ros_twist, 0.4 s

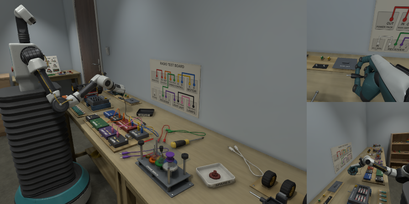R 539 -244 110, 21 55 -81, 97 -22 10, 0, tips 17 36 106, 25 55 107, 6 45 63, -10 43 56, -22 42 51. Base. Camera -95 -1645 533, 53 79 -31, 82 -57 -3

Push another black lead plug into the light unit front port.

twist: {linear: {x: -0.003, y: 0.001, z: 0.283}, angular: {x: 0.22, y: -0.29, z: -0.01}}
gripper: {position: 0.000}
thumb: {thumb_x: 0.003, thumb_y: 0.000, thumb_z: 0.000}
index: {index_x: -0.001, index_y: 0.003, index_z: 0.003}
middle: {middle_x: 0.000, middle_y: 0.000, middle_z: 0.000}
ring: {ring_x: 0.000, ring_y: 0.000, ring_z: 0.000}
little: {little_x: 0.000, little_y: 0.000, little_z: 0.000}
cmd_vel: {linear: {x: 0.000, y: 0.000}, angular: {z: 0.000}}
